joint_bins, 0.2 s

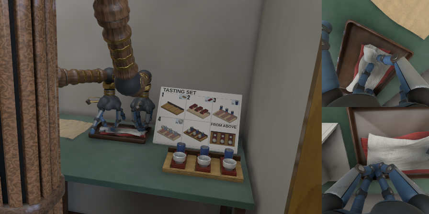R joints 4 30 -10 58 5 -88 -40, 753 -226 29, 0 0 -100, 71 70 0, 0, tips 0 -8 179, 11 0 180, 0 7 181, -11 0 180. L joints -17 33 -16 55 9 -86 -77, 701 -58 33, 0 -1 -100, 30 95 -1, 20, tips 0 20 179, 139 0 161, 0 -20 179, -139 0 161. Torso joints 561. Base. Camera -776 -558 617, 95 14 -28, 17 -98 6

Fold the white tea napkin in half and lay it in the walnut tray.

128 128 128 128 128 128 128 0 128 128 128 128 128 128 128 128 128 128 128 128 128 128 128 129 128 127 127 26 128 128 128 128 128 128 128 128 128 128 128 128 128 128 128 128
